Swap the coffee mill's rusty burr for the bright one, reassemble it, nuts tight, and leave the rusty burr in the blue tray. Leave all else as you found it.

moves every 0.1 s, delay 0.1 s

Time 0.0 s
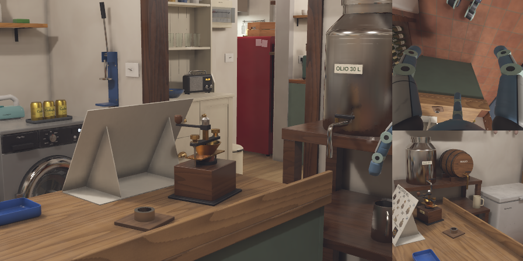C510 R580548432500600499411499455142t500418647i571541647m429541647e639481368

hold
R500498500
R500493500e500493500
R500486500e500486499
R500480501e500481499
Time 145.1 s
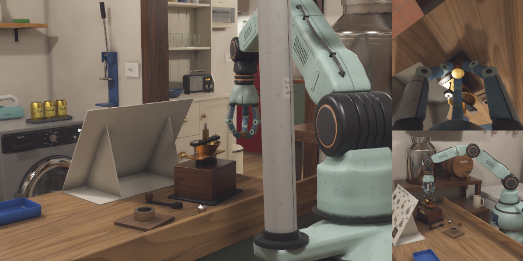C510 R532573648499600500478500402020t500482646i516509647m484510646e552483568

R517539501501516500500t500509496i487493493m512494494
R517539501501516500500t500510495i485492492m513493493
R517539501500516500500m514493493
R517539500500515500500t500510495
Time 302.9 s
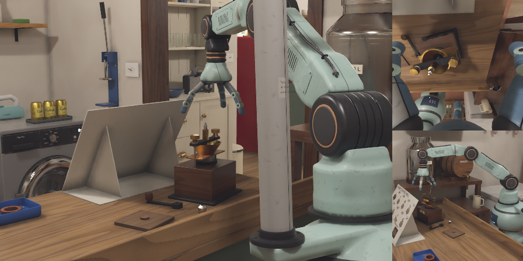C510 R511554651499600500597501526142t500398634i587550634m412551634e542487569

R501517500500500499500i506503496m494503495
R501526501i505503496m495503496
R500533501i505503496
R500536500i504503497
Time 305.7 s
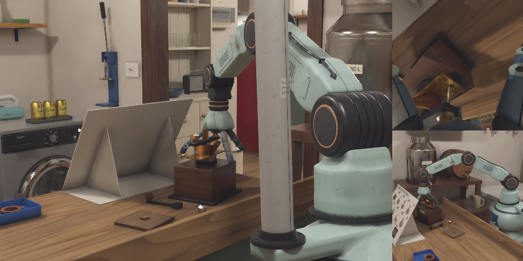C510 R512590650499600499596501473142t500388626i597556628m402557627e540497575

R501499500
R500495500501499499500
R499495501501493500500
R498497502501486500500
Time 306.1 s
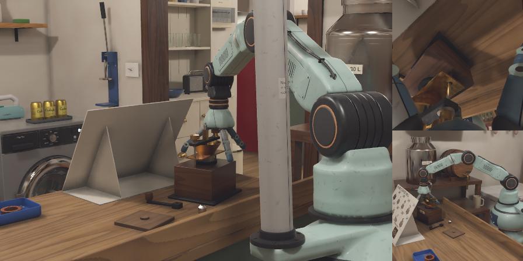C510 R513589650500600499597500474142t500388626i597556628m402557627e541495574

R499500501500483500500
R498501501500482500500
R498501501500482500500
R498501501500482500500
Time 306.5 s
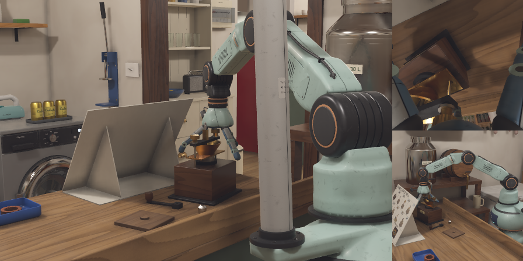C510 R512588651500600500600500500142t500388626i597556628m402557627e540495574

R498501501500483500500
R498502501500484499500
R499506500500490499500
R500512500
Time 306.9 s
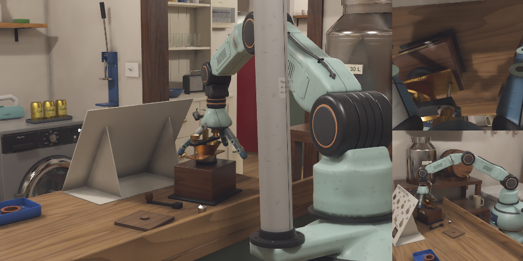C510 R511589651501600500597499524142t500388626i597556627m402557627e540496574

R500518500
R501524500500501500500
R502526499499507500500
R503526499499515500500
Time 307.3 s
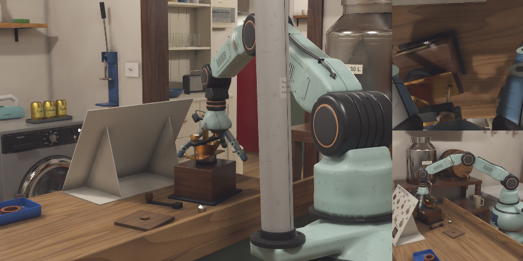C510 R511590651500600501597500524142t500388626i597556627m402557627e539498575

R503525499500518500500
R503525499500518499500
R504525499501518499500
R504525499501519499500
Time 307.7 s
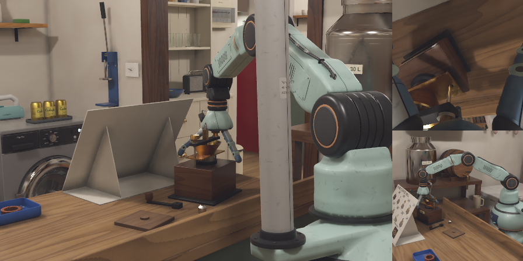C510 R512590651499600499600501499142t500388626i597556627m402557627e540498575

R503525498500519499500
R503525499501517499500
R503525499501511499500
hold
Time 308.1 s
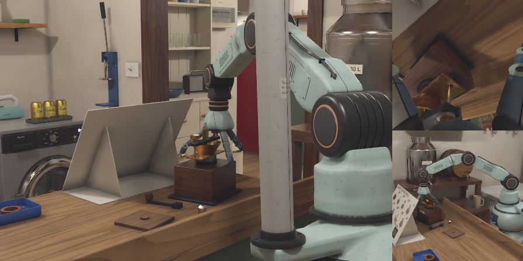C510 R512590650499600500597501474142t500388626i597556627m402557627e540497575

hold
R502513500
R502503500
R501497500
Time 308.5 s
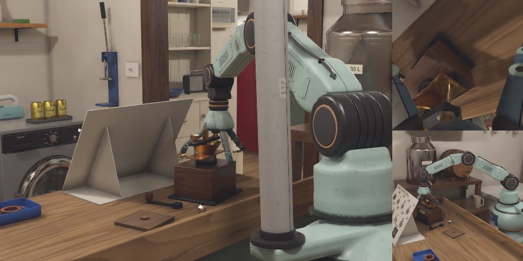C510 R512590650500600499596500473142t500388626i597556627m402557627e541497575

R501493500
R500493501501494500500
R498497501500486500500
R497501502500482500500
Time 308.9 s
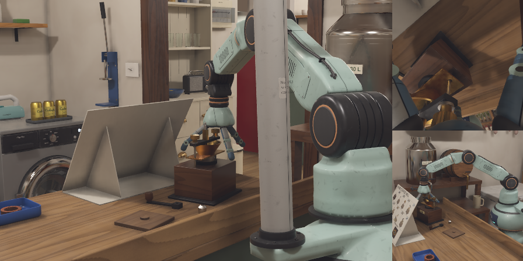C510 R513587650500600500598500479142t500388626i597556627m402557627e541495574

R498502501500482500500
R499501501500483500500
R499501501500483500500
R498501500500482500500
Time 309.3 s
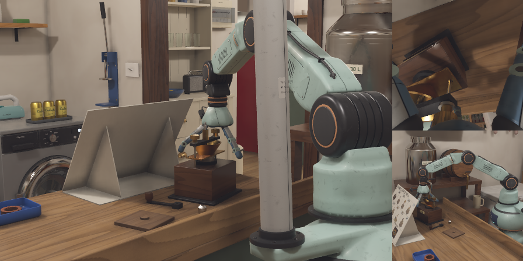C510 R512587651500600500600500506142t500388626i597556627m402557627e540495574

R498501500500483499500
R499501500500490499500
hold
hold
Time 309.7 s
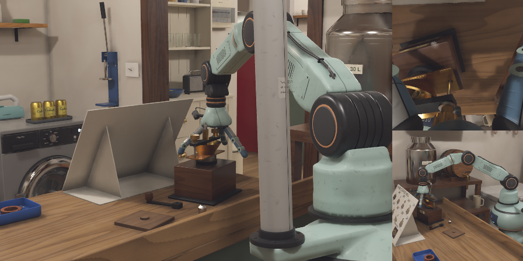C510 R511588651501600500597499526142t500388626i597556627m402557627e540496574

R500500500
hold
R500503500
R500506500
R500508500500500501500
R500509500
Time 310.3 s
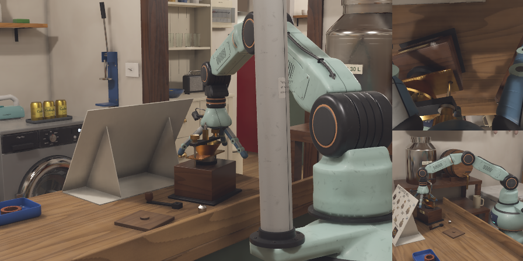C510 R511589651501600500597499525142t500388626i597556627m402557627e540496574

R500508500
R500510500
R500511500
R500511500
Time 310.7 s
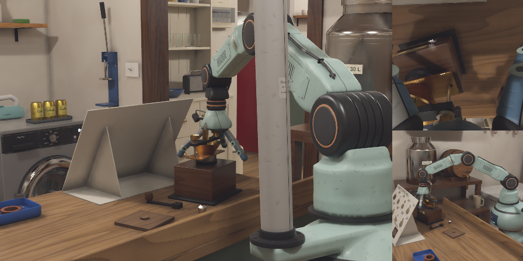C510 R511590651499600500597500525142t500388626i597556627m402557627e540497575

hold
hold
R500518500
R501524500500502500500
R502525500499508499500
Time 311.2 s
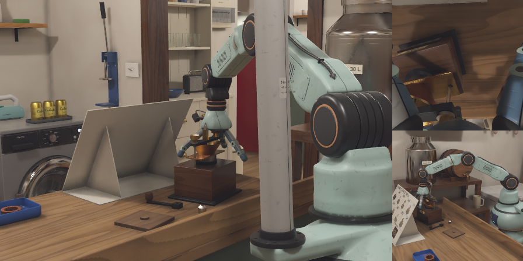C510 R511590651499600500597501525142t500388626i597556627m402557627e540497575

R502525499500514499500
R502525499500517499500
R503525499500518499500
R503525499501519499500
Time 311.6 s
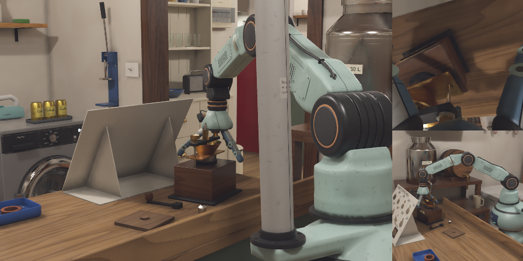C510 R511590651499600499600501505142t500388626i597556627m402557627e540498575

R503525499501519499500
R503525499500519499500
R502525499500517499500
R502525499501511499500
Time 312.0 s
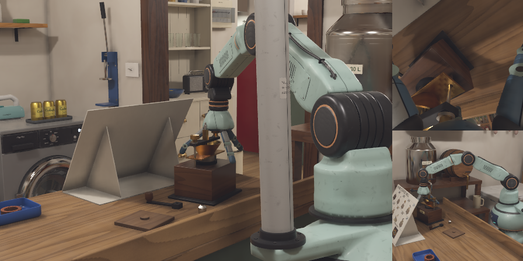C510 R512590650499600499598501478142t500388626i597556627m402557627e540497575

R501525500
hold
hold
R501516500
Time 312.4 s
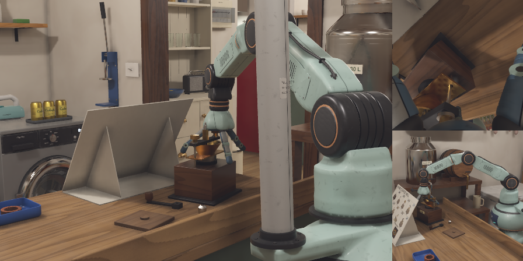C510 R512590650498600500596502473142t500388626i597556627m402557627e541497575

R501507499
R501494500
R500481498501498499500
R494473491501487500500
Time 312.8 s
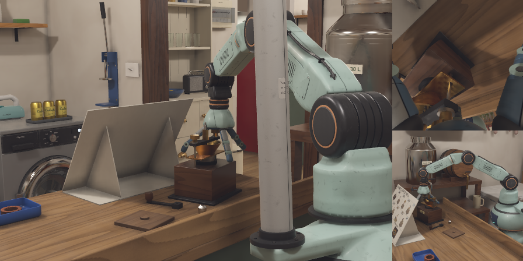C510 R513588650499600499596500473142t500388626i597556627m402557627e541495574

R488474481501474500500
R484477473500463499500
R481479468500455499500
R479479465499451500500
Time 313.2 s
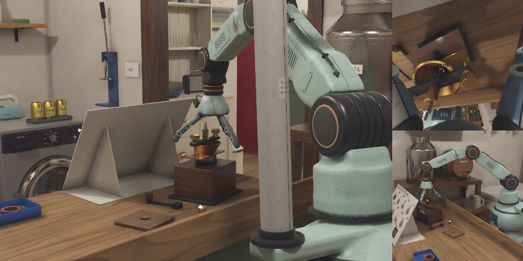C510 R507577641500600500599500517142t500388626i597557627m402557627e540485567

R479479465499451500500
R479479466499451499500
R480480467499454499500
R484484473499462500500
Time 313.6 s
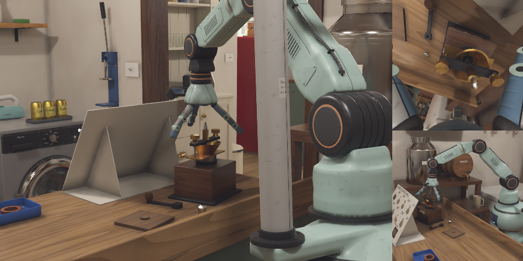C510 R498567626500600501561500579142t500388626i597557627m402557627e538474556

R488490479499470500500
R493501488499482500500
R496509495499492500500
R499509499
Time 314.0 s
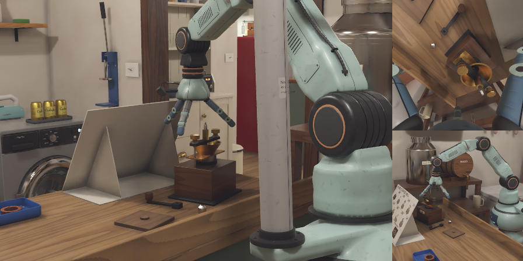C510 R494564618500600500528500596142t500388626i597557627m402557627e537469550

hold
hold
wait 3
R500501500
hold
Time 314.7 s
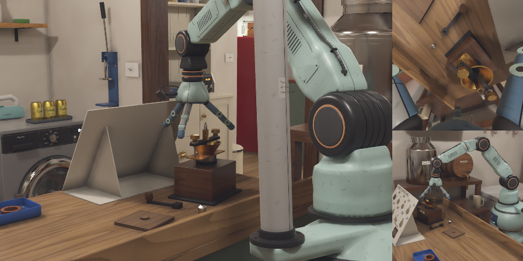C510 R493566618500600500527501596142t500388626i597557627m402557627e536470550

R500501500
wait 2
R500508499
R500517498
R500525499501500500500
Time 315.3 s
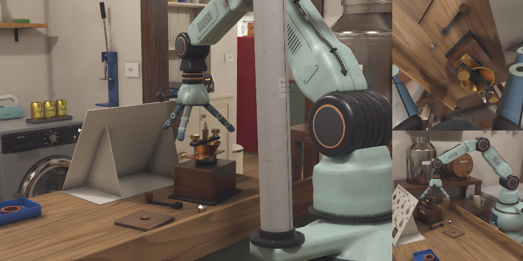C510 R494569618500600499527501596142t500388626i597557627m402557627e536470551

R501530499
R500533499
R500532500
R500527500
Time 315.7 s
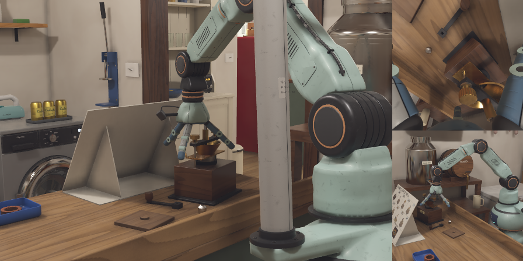C510 R494582617500600500527500596142t500388626i598557627m402557627e534474554

R500521500
R500516500
R500511500
R500509500
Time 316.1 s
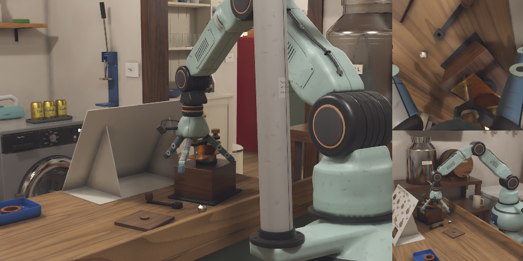C510 R494590618500600501527500596142t500388626i598557627m402557627e532478557

R501512500
R501512499
hold
hold
R500518499
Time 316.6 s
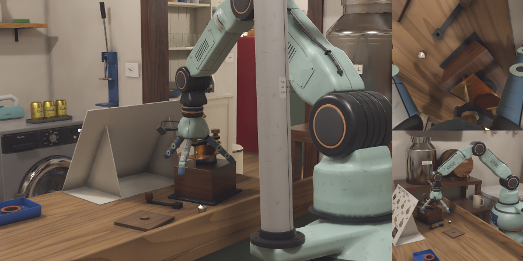C510 R494590618500600502527498596142t500388626i598557627m402557627e532478557

R500524499498501500500
R500525499498507500500
R499525499497514500500
R498525499497517500500
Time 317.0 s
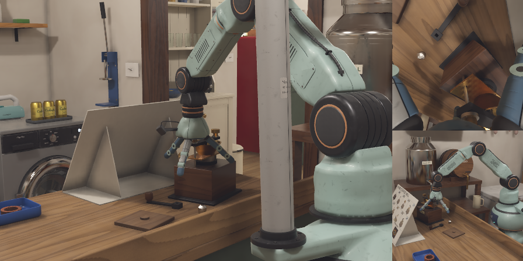C510 R493590618499600503531497595142t500388626i598557627m402557627e532478557

R498525499497518500500
R498525499497518500500
R498525500497519500500
R498525500497519500500
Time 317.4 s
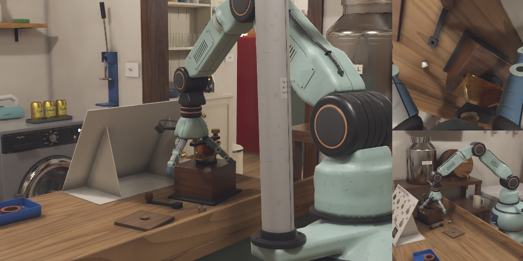C510 R493590619500600503554498584142t500388626i598557627m402557627e531479557

R498523500498517501500
R499514499498510501500
R500505498
R500499498
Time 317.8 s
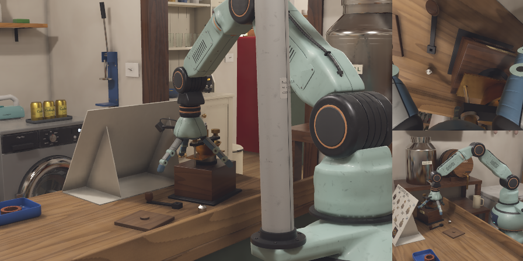C510 R492590619500600502572498570142t500388626i598557627m402557627e531479558

R500496499
R501496499499493500500
R501498499500486500500
R501500498500483500500
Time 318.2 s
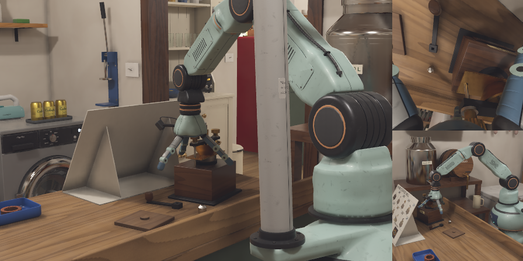C510 R492589618500600500569500573142t500388626i598557627m402557627e532479557

R502501498500482500500
R502501498500482500500
R502500499500483500500
R503500499499483500500
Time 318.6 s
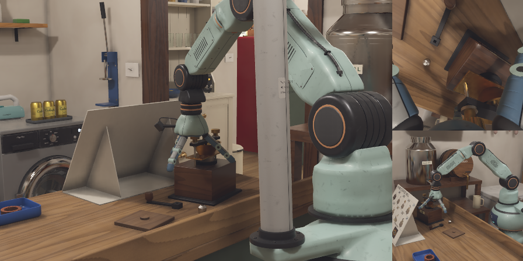C510 R493588618500600501547499588142t500388626i598557627m402557627e532478556

R503502499499483500500
R502507499500489500500
R501512499
R500518500
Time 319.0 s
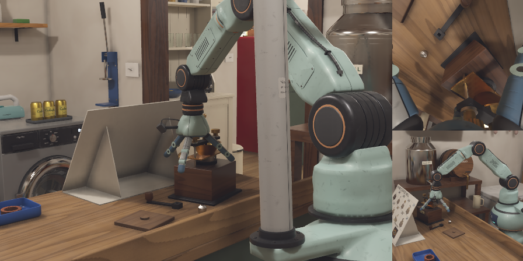C510 R494589618500600500526500596142t500388626i598557627m402557627e532478557

R500524500499502499500
R499525499498508499500
R498525499498515500500
R498525499497518500500
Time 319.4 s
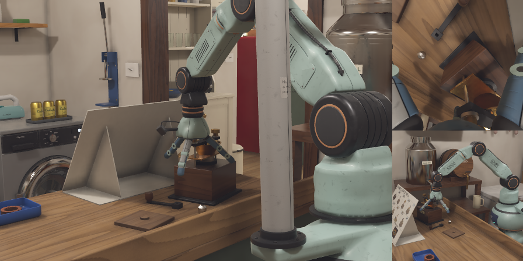C510 R493590618499600503531498595142t500388626i598557627m402557627e532478557

R498525499497518499500
R498525499497519500500
R498525500497519500500
R498525500498519500500
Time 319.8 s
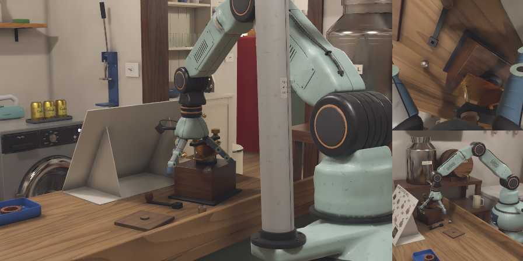C510 R493590619500600502554498584142t500388626i598557627m402557627e531479557

R498523500498517500500
R499514499497511500500
R499505498
R499499499
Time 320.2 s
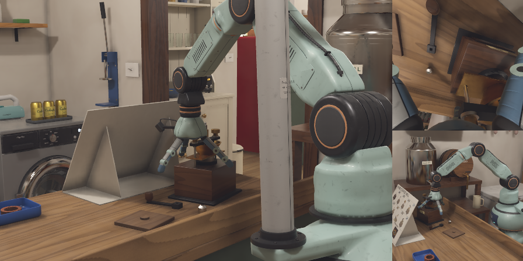C510 R492590619501600502571498570142t500388626i598557627m402557627e531479558

R500496499499500501500
R500496499500494500500
R501498499500486500500
R502500498500483500500i502501498
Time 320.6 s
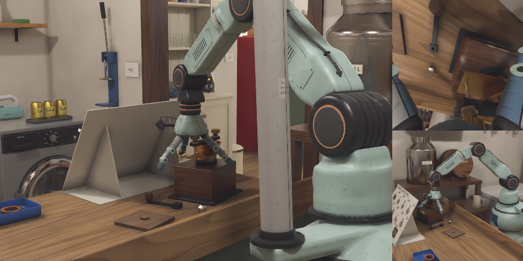C510 R492588619500600500569499572142t500388626i598557627m402557627e532478557

R502501498500483500500
R502501498500482500500
R502501499499482500500i500499500
R503501499499483500500i499499501
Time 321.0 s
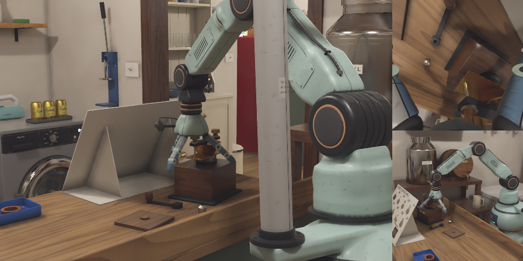C510 R493588618500600501547499588142t500388626i599558625m402557627e532477556

R503502499500484499500i498499501
R501506499500490499500
R500512499500497500500
R500518500i502501498
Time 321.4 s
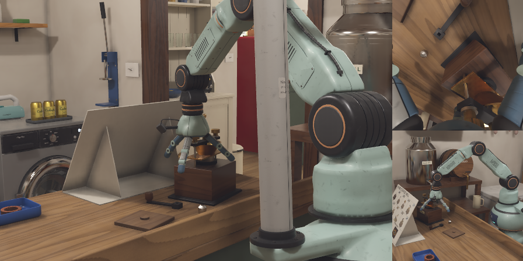C510 R494589617500600500527500596142t500388626i596555628m402557627e532478557

R500524500
R500525499498508500500
R499525499497515500500
R499525499497518500500
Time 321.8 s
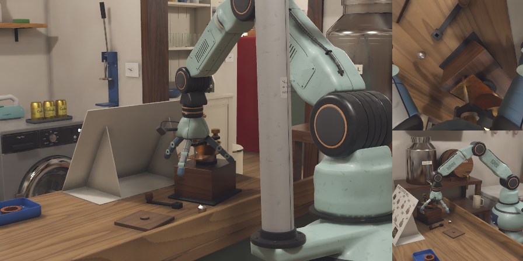C510 R493590618499600503531498595142t500388626i596555628m402557627e532478557

R499525499497519500500
R499525499497519500500
R498525500498519500500
R498525500498519501500
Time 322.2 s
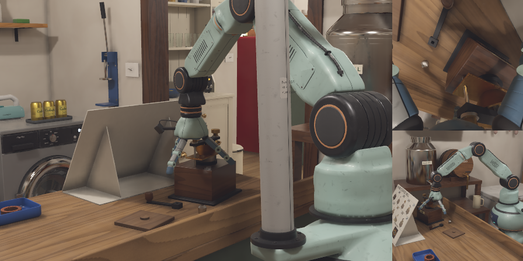C510 R493590619500600502554498584142t500388626i596555628m402557627e531479558

R498525500498517501500
R499525499497511500500
hold
hold
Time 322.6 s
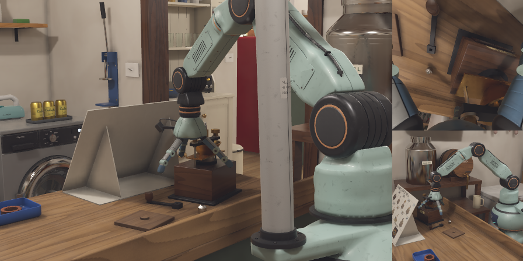C510 R492590619500600502571498570142t500388626i596555628m402557627e531480558

R500516498498502501500
R500506498
R500492498
R500477499
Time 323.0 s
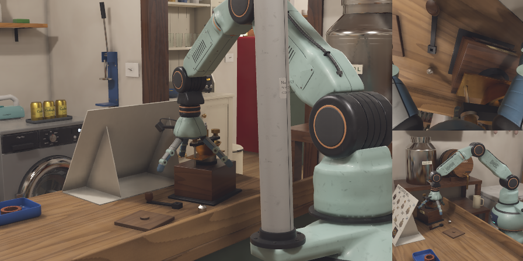C510 R492590619501600501572499570142t500388626i596555628m402557627e531479557

R500461500
R501454499
R500453499
R500458500
